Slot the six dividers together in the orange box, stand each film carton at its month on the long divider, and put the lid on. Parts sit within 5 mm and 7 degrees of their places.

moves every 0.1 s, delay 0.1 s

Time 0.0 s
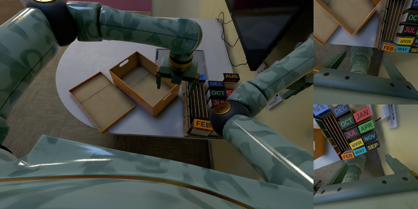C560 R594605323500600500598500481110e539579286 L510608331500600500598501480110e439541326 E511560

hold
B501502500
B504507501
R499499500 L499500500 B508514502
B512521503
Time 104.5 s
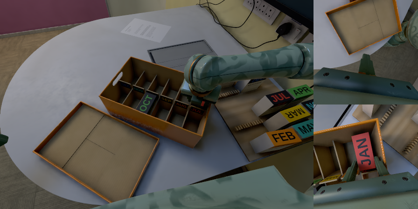C557 R534610326522594524591490459049e594547309 L402581277525597497545486412000e357533214 E489557

R498475500
R498469500
R502463503e503478500
R505462506500499500507e505479498
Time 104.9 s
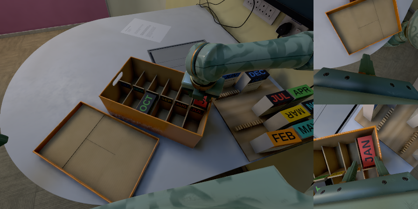C557 R533599327522595525591490460049e594539310 L402581277525597497545486412000e357533214 E489557

R506474506499492499500
R505490506498485499500
R507499507497482498500
R509501508497481498500
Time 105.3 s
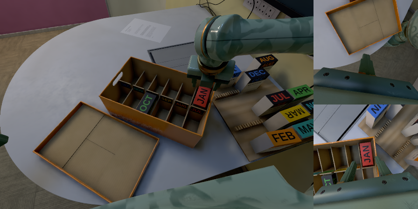C557 R535591329519595525596488473056e598537308 L402581277525597497545486412000e357533214 E489557

R510501510497481499500
R510501511497481499500
R511501511497481498500
R511501510498481498500
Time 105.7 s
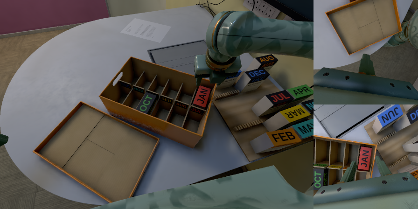C557 R540591334514596525599486501056e603541303 L402581277525597497545486412000e357533214 E489557

R510501510497481499500
R511501510497481499500
R511501510497481498500
R510501510498481498500
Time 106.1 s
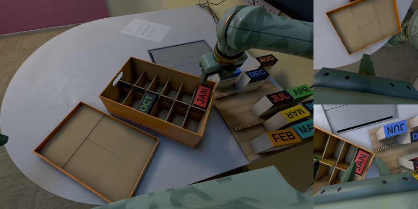C557 R544592337509597524595485526056e607543300 L402581277525597497545486412000e357533214 E489557

R510500510498481498500
R511500510497481499500
R511501510497481499500
R511501510497481498500
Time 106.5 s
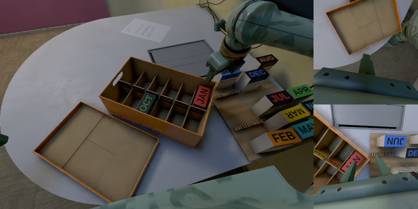C557 R548592342505598521584484552056e610544297 L402581277525597497545486412000e357533214 E489557

R511501510497481498500
R510501510497481498500
R510500510497481499500
R511501510497481499500
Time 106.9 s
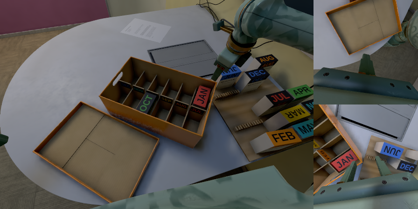C557 R553593347501599517563486576056e611545295 L402581277525597497545486412000e357533214 E489557

R512501509497481498500
R511501509498481498500
R511500510498481498500
R511501510497482498500
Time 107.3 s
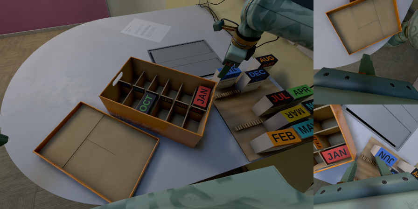C557 R557593350499599513543489590056e611545295 L402581277525597497545486412000e357533214 E489557

R511501509497482498500
R511501509497481499500
R510501508497481499500
R509501507497481498500
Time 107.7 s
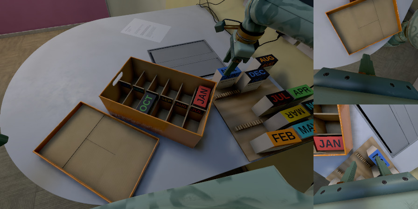C557 R562594355498600507513494599056e610547296 L402581277525597497545486412000e357533214 E489557

R507501506497481498500
R506502505498481498500
R508503506498482499500
R510505508498484499500
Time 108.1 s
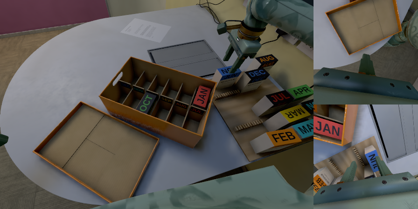C557 R565595358499600502485498599056e608548298 L402581277525597497545486412000e357533214 E489557

R515513514498490499500
R519522518
R517522515
R511516509
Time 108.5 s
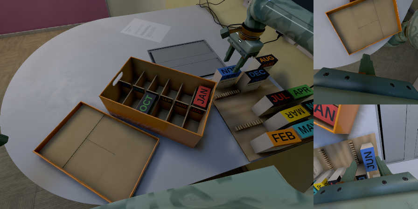C557 R572602364500600499473501596056e605551300 L402581277525597497545486412000e357533214 E489557

R505508504
hold
hold
hold
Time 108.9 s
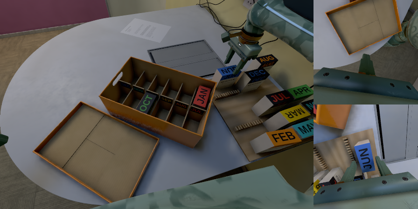C557 R574605365500600499473501596056e604552300 L402581277525597497545486412000e357533214 E489557

hold
R500506500500500499500
R499512500
R499515500
R500514500
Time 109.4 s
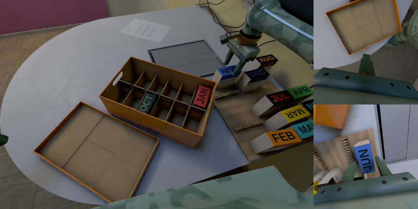C557 R573608365501600499473501596056e604554300 L402581277525597497545486412000e357533214 E489557

R501509500
R500503500501499500500
hold
R500499499
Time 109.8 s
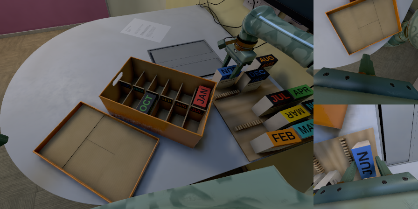C557 R573612366501600500472500596056e604555300 L402581277525597497545486412000e357533214 E489557

hold
R500499499500500500486
hold
hold
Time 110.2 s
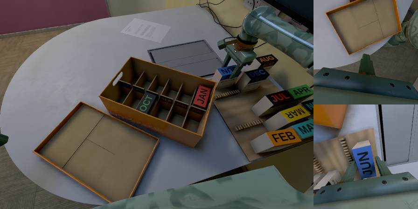C557 R573611365501600500472500596045e604555299 L402581277525597497545486412000e357533214 E489557

R501500500
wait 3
R500493500
R500484500
R500470500
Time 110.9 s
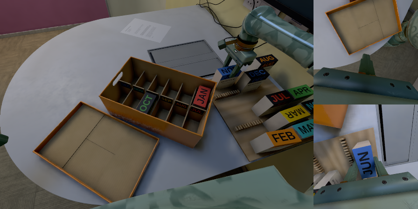C557 R574610365501600500472500596045e604554300 L402581277525597497545486412000e357533214 E489557

R500460499
R499451499
R499447499
R495446499
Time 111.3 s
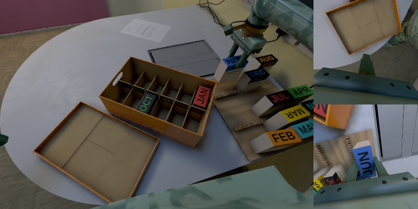C557 R574595366501600500472500596045e605548301 L402581277525597497545486412000e357533214 E489557

R490450499499502500500
R485465499499508500500
R481482499499514501500
R477494499499517501500
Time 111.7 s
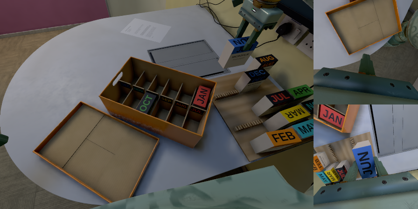C557 R569575365501600499480501598045e602538304 L402581277525597497545486412000e357533214 E489557

R473498498500519501500
R470499498500519501500
R469499498499519501500
R469499499499519501500
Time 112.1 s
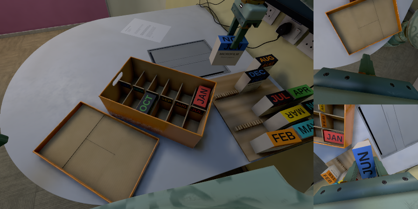C557 R559575365500600499504501600045e599536307 L402581277525597497545486412000e357533214 E489557

R469499498500519501500
R469499498500519501500
R469499498499519502500
R469499499499519502500
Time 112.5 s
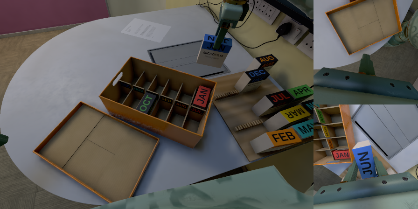C557 R544575364498600499535502594045e591533312 L402581277525597497545486412000e357533214 E489557

R470499498499519501500
R469499498500519501500
R469499498500519501500
R469499498499519501500
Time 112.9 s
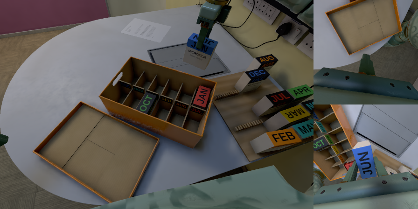C557 R531575364496600499560503580045e584531315 L402581277525597497545486412000e357533214 E489557

R470499499499519501500
R470499499500519501500
R469499498500518501500
R469499498500519501500
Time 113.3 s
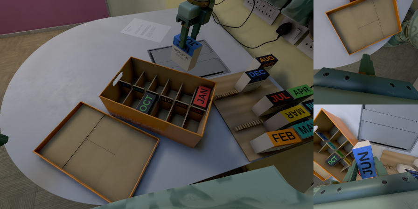C557 R518575364495600499580504560045e575528318 L402581277525597497545486412000e357533214 E489557

R469499499499519501500
R470499499499519501500
R470499498500519501500
R470499498500519501500
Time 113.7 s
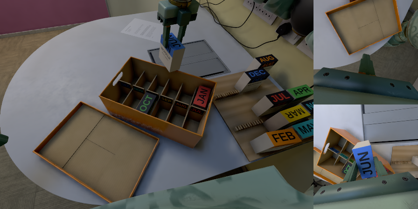C557 R505575363494600500593506535045e565526320 L402581277525597497545486412000e357533214 E489557

R469499499500518501500
R469499499499518501500
R469499498499519501500
R470499498500519501500
